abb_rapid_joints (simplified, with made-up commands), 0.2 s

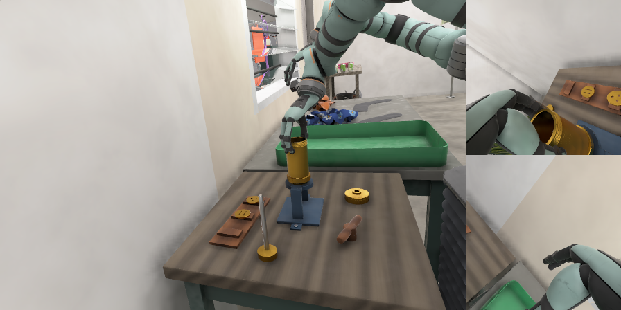R joints 109 91 -68 113 112 -92 78, 540 -279 294, 0 0 -100, 100 0 0, 81, tips 13 -10 103, 18 89 104, 3 90 105. L joints 141 23 -117 85 139 -103 168, 541 19 178, 0 1 -100, -49 -87 -1, 47, tips 13 -10 105, 18 -71 105, 4 -70 106. Torso joints 149. Camera 459 693 391, 32 -89 -31, -95 -29 -14
T_ROB_R: MoveAbsJ [108.6,90.6,-68.4,113.4,112.4,-91.5,78.3], v10, fine, tool0;
T_ROB_R: g_MoveTo 80.6;
T_ROB_R: Set_thumb [12.6,-10.3,103.3];
T_ROB_R: Set_index [17.8,89.0,104.3];
T_ROB_R: Set_middle [3.4,89.6,105.3];
T_ROB_L: MoveAbsJ [140.5,23.4,-116.7,84.9,139.4,-103.0,168.1], v10, fine, tool0;
T_ROB_L: g_MoveTo 47.3;
T_ROB_L: Set_thumb [12.7,-10.4,104.8];
T_ROB_L: Set_index [17.5,-71.0,105.4];
T_ROB_L: Set_middle [3.6,-69.6,105.7];
Set_torso [149.3];

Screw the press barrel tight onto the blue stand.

T_ROB_R: MoveAbsJ [108.7,90.5,-68.5,113.4,112.4,-91.7,78.4], v10, fine, tool0;
T_ROB_L: MoveAbsJ [137.8,31.4,-110.9,95.8,121.6,-95.6,154.9], v300, fine, tool0;
T_ROB_L: g_MoveTo 31.3;
T_ROB_L: Set_thumb [12.7,-17.4,103.8];
T_ROB_L: Set_index [17.5,-65.0,105.4];
T_ROB_L: Set_middle [3.6,-65.6,104.7];
